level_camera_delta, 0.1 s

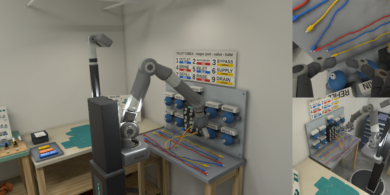R 373 643 1488, 22 96 19, -14 -16 98, 21, tips 0 -23 158, 30 124 157, 0 21 160, -30 125 157. Base. Camera 810, -1 23 97, 100 4 0

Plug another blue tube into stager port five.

R518524468496517497501t500500500i500501500m500500500r500500500 B500500500
